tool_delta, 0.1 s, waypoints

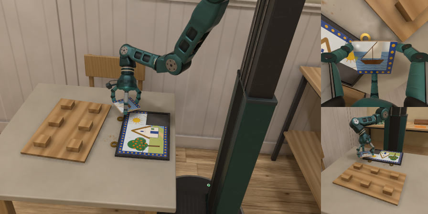R -109 789 1166, -4 100 0, -7 0 100, 108, tips 0 -64 153, 55 32 153, -51 29 153. Base. Camera 1599, 4 56 83, 100 -7 0

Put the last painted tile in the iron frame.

R390464505501497556486t500516500i483487500m514491499 B500500500
